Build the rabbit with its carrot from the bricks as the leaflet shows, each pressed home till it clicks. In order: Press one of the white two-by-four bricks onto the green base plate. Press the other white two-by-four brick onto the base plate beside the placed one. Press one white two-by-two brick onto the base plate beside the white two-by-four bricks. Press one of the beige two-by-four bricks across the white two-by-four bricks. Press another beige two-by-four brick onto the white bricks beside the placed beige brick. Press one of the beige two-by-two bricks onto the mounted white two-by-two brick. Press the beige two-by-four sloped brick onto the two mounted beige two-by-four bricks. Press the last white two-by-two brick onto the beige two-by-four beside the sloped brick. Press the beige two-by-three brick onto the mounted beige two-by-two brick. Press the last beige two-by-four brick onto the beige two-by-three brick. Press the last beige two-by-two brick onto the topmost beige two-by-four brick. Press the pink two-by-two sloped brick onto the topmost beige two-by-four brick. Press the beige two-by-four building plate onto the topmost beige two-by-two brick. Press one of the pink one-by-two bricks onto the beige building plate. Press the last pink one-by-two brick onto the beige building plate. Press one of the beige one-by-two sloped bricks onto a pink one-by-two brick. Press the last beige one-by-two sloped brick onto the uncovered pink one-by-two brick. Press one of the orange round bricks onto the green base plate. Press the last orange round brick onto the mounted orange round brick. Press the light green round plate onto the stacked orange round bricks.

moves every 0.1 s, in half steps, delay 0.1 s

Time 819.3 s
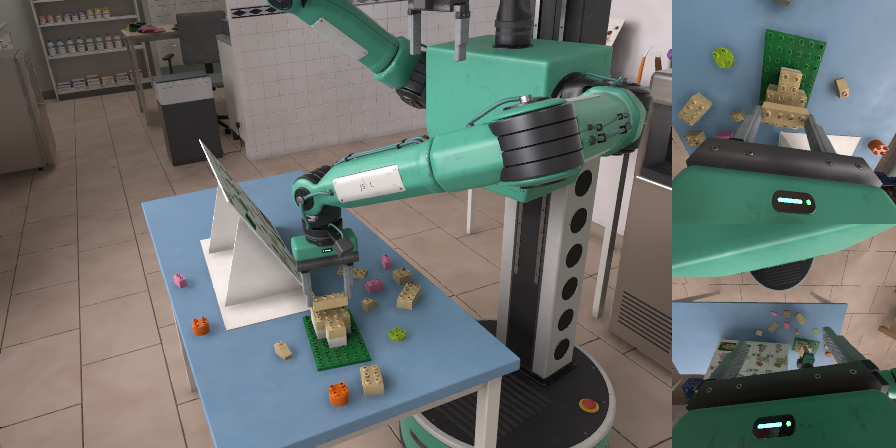C526 R544546523500600500555500417110e474511580 L487644469500600500403500477062e558557419

L499512506
L499504504
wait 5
L502502502
L502508502
L502516502
L502520502
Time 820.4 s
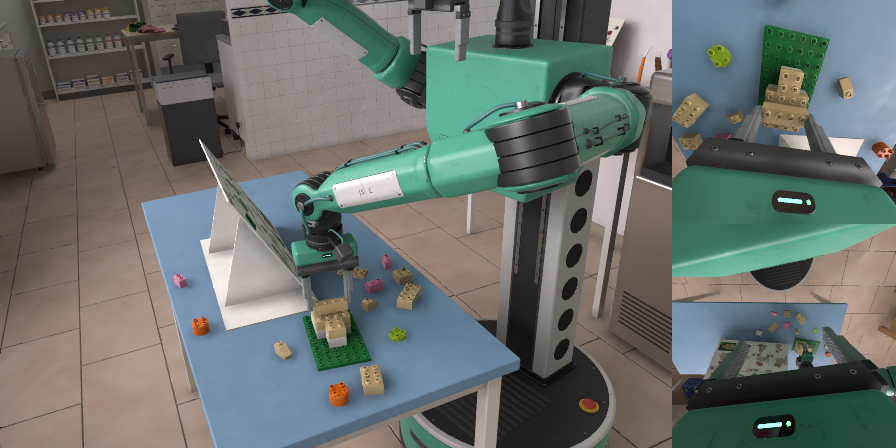C526 R544546524500600500555500417110e474511580 L487645470500600500403500477062e557558420

L502524502
Le493510503
hold
hold
hold
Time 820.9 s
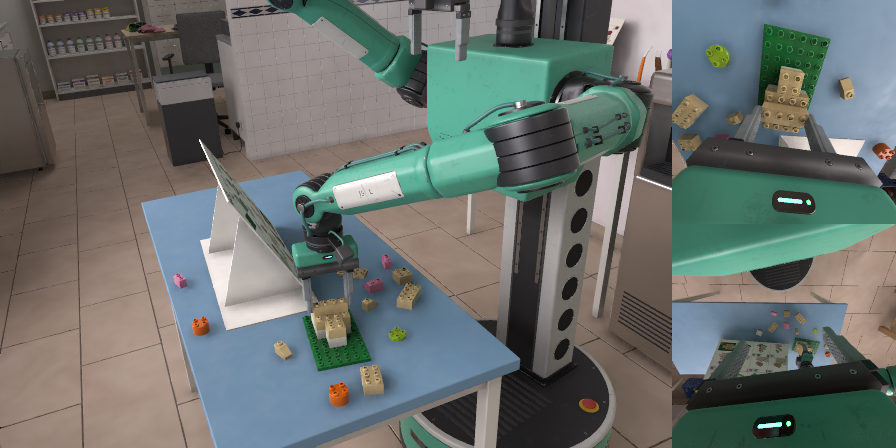C526 R544546524500600500555500417110e474511580 L487646470500600500403500477062e557558420

hold
L502508502
L502502502500500500511
L502500502
hold
hold
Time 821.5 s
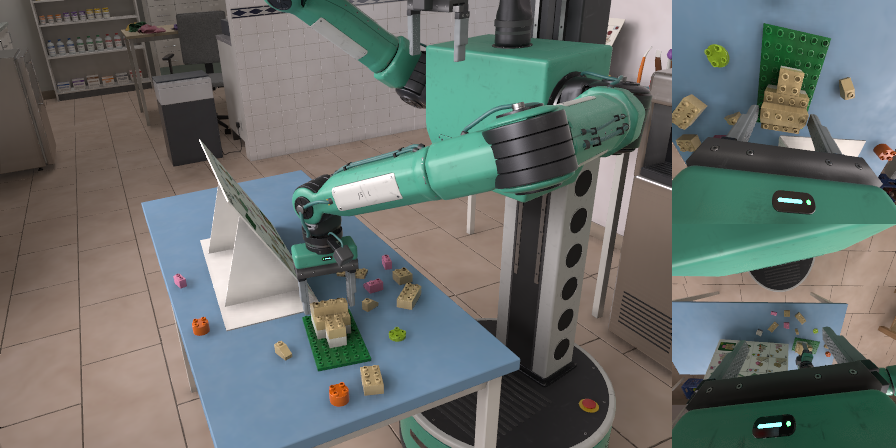C526 R543546523501600500555500417110e474511580 L487647470500600500403500477073e557558420

L502492500
L500482500
L500468500
L499450504502502500500
L500442514504504501475e506472503
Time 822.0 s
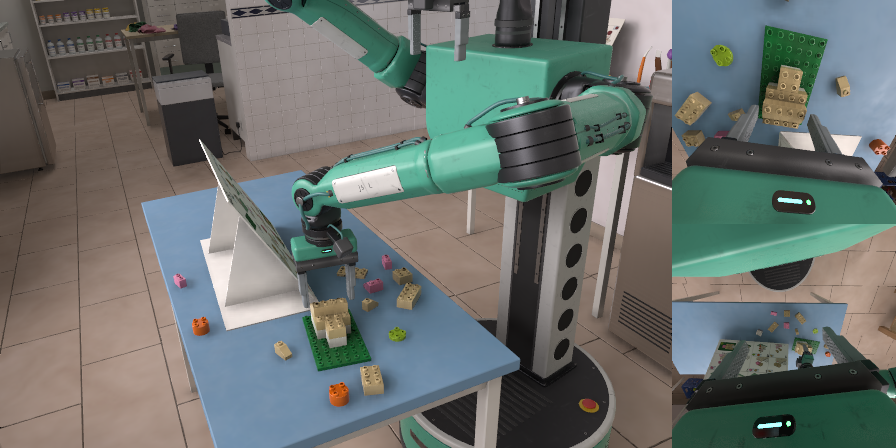C526 R544546523500600500555500417110e474511580 L486640470500600501403500478073e559555419

L499458546508506501500
L495482582512510502500
L494504608514512502500
L494514620516512502500e449520541
L495518625516512502500
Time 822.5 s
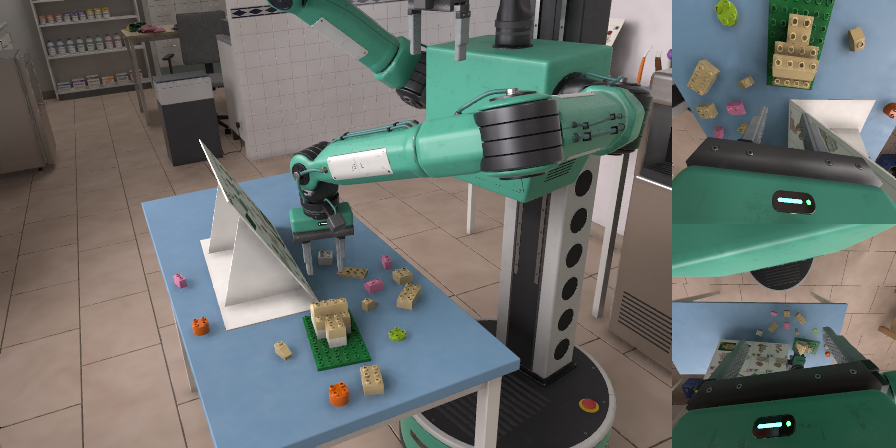C526 R544546523500600500555500417110e474511580 L485637495499599513401500487048e551556426

L495516625516510502500
L493516624516510502500
L493516622516512502500e449534555
L495514615516512502500e456534552
L497514599514512500500e462532549
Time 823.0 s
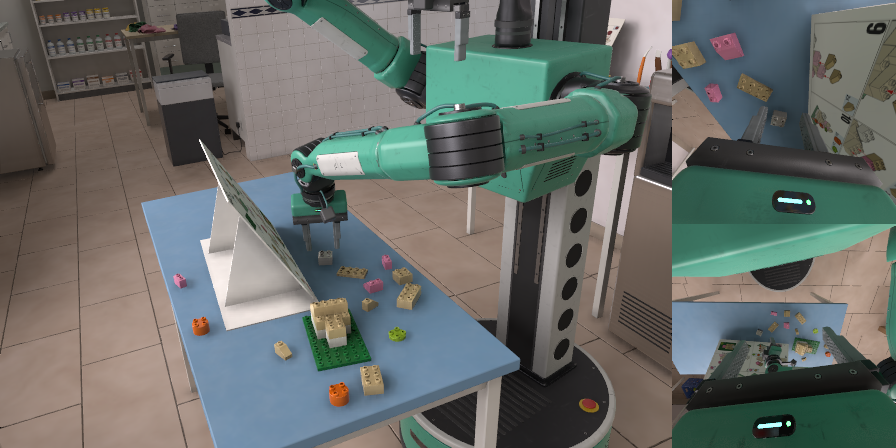C526 R544546524500600500555500417110e474511580 L483641524499597525400500497048e538564439

L499522573512510500500
L499528548510506502500
L500524524508504501500
L503516507
hold
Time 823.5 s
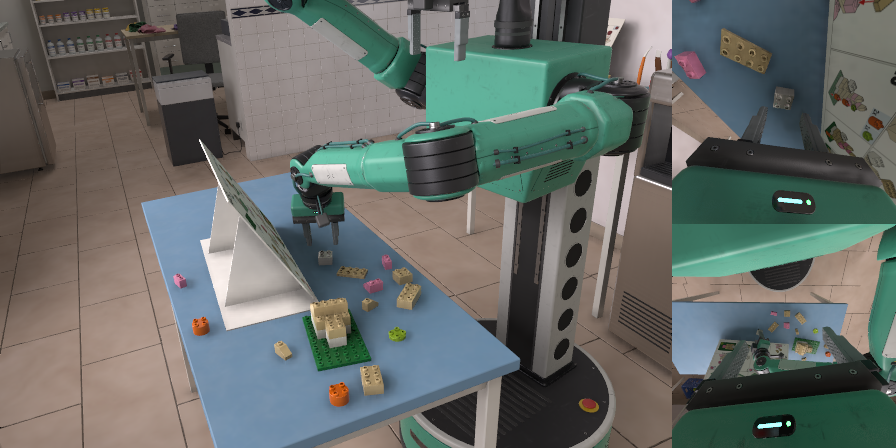C526 R544546524500600500555500417110e474511580 L482648535501595532400500503048e534571445

hold
hold
hold
L502500500
hold
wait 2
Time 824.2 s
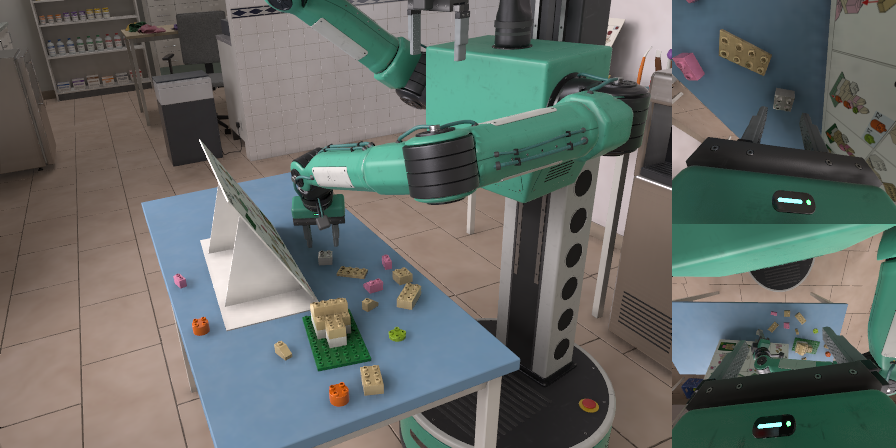C526 R544546524500600500555500417110e474511580 L483648535501595532400500503048e534571445

L504510499
L507524497500498500500
L506534499
L504534499
L502528500
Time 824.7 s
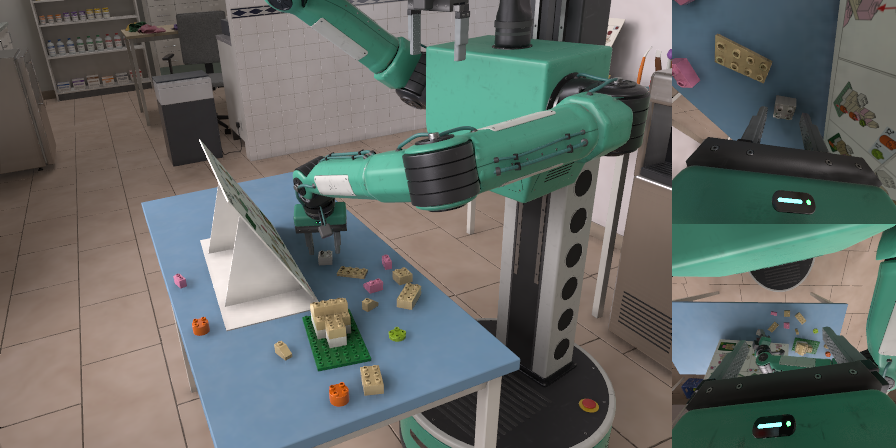C526 R544546524501600500555500417110e474511580 L483655535501595532400500502048e534575445

L502518500
L502508500
L502502500
L502500500
L502500500500500500460
L502498500500500500460
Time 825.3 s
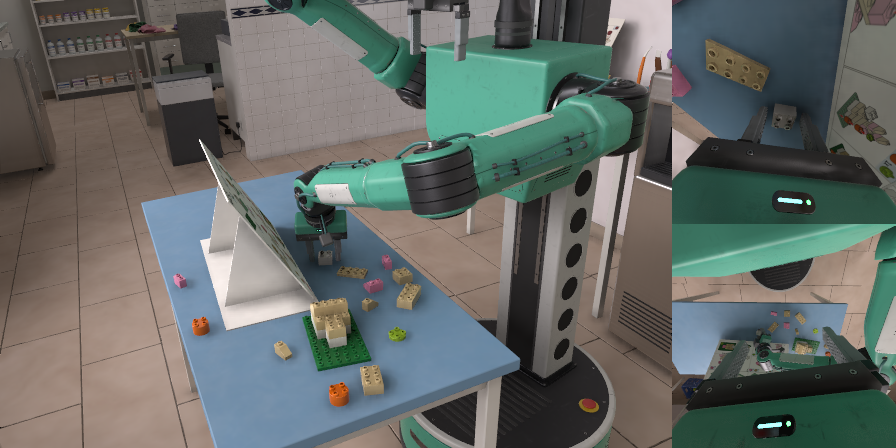C526 R544546524500600500555500417110e474511580 L483657535501595532400500502048e534577445

L502498500500500500460
hold
hold
hold
L502484500e500488500
L500468500e500476498
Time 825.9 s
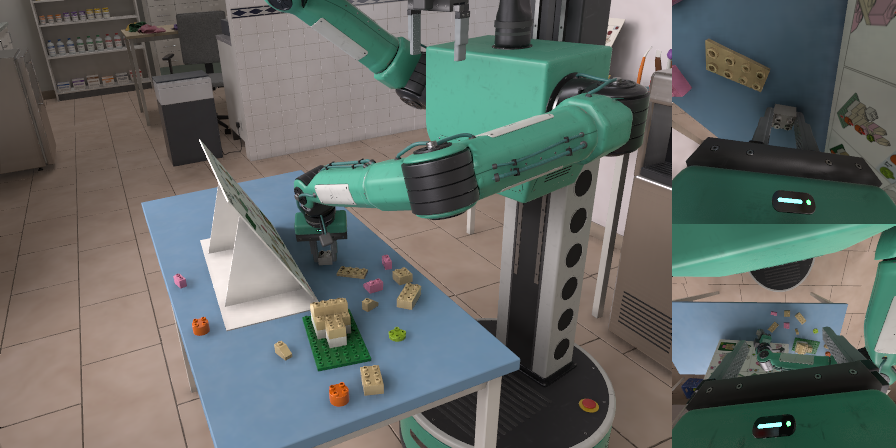C526 R544546524500600500555500417110e474511580 L483656535501595532400500502030e534576445

L500452500500498500500
L503444494
L501442470500494500500
L503452440500490500500
L503464412500490500500e546478438
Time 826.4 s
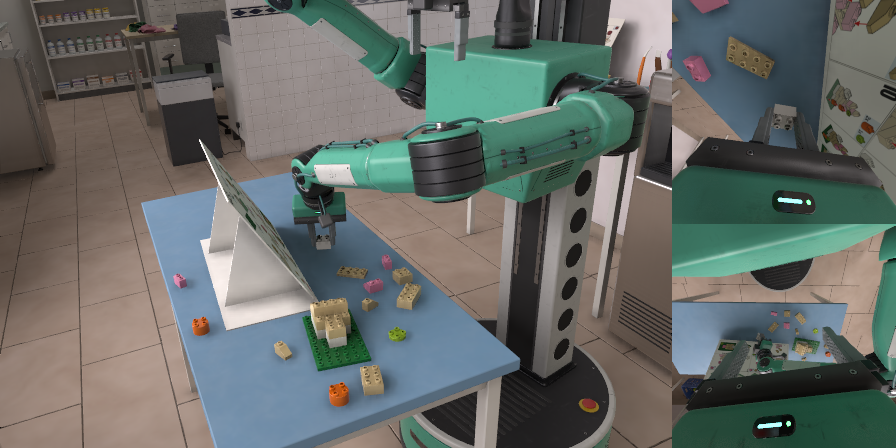C526 R544546524501600500555499417110e474511580 L483643529499595532400500497030e538569439

L504472393500490500500e557482430
L507476388500488500500e564488429
L507478388500488500500e562490437
L505474389498490500500
L504476391498490500500
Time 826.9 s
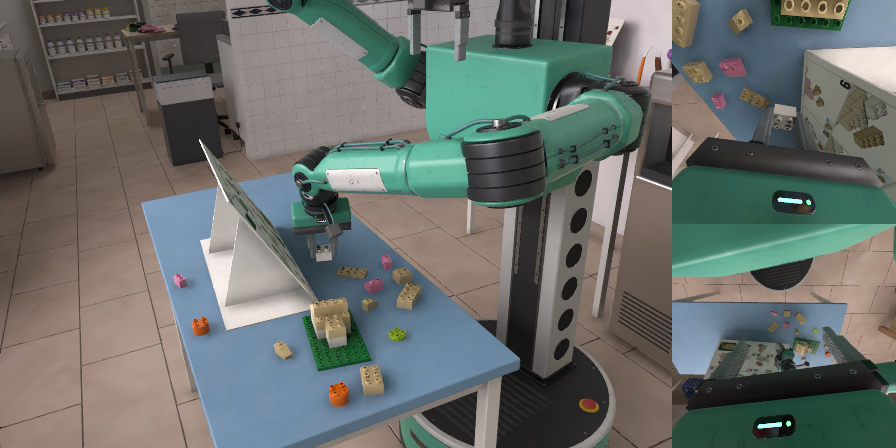C526 R544546523500600500555500417110e474511580 L484636497496595532401500486030e554564422

L504480397500488500500
L504488410500488500500e548500465
L504504434500492500500e534500477
L502518458498494500500e518510487
L501520480498496500500e503514496
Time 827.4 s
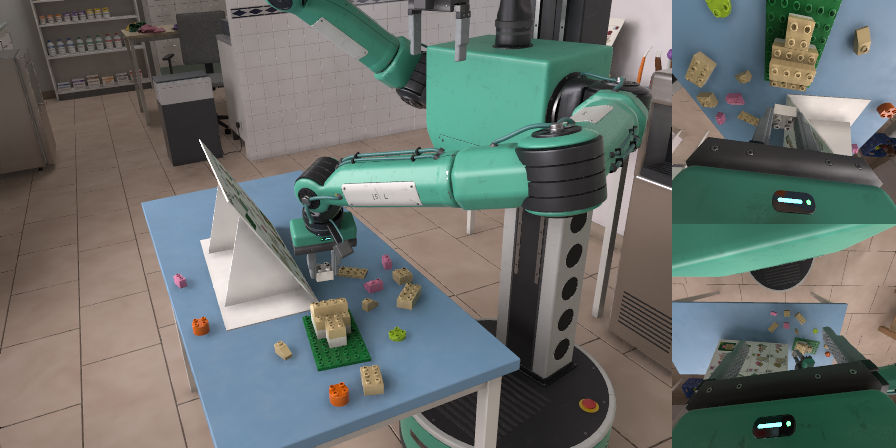C526 R544546523500600500555500417110e474511580 L485636478493595532402500479030e566565413

L501514494e500510500
L502508502e498504502
hold
L500496502
hold
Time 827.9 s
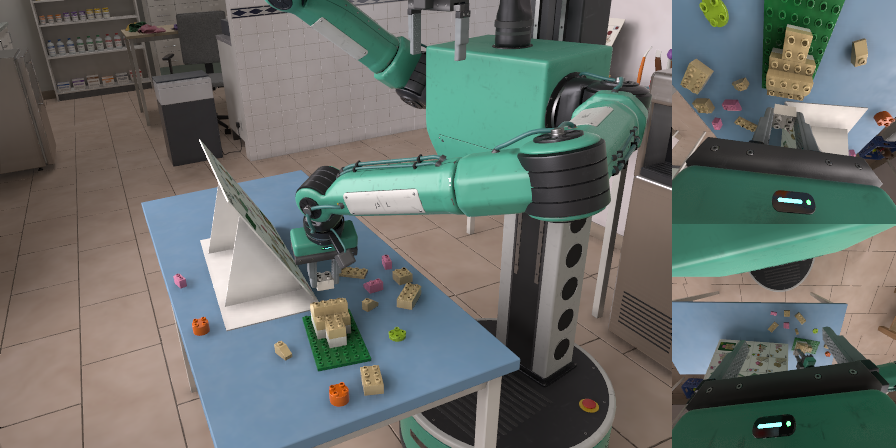C526 R544546523500600500555500417110e474511580 L485638478493595531402500478030e566565413

hold
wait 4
L504510503500498500500
L504522503
L504524501
L502518498
